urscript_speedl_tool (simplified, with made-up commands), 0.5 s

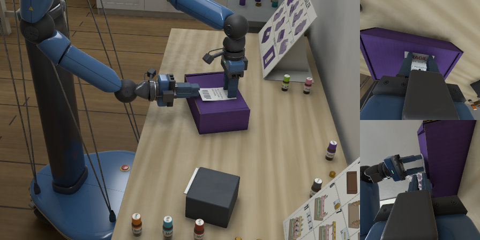R 65 747 1210, 98 8 19, -8 100 -2, 12. L 181 758 1231, 0 100 0, 19 0 -98, 40. Base. Camera 851, 1 58 81, 100 -2 0

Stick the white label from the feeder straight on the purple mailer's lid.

right: speedl(in_tool([0.000, -0.021, -0.107, 0.00, 0.00, 0.00]), a=5)
right: rq_move(222)
left: speedl(in_tool([-0.050, -0.001, -0.015, 0.00, 0.00, 0.00]), a=5)
left: rq_move(147)
set_base([0.000, 0.000, 0.000])
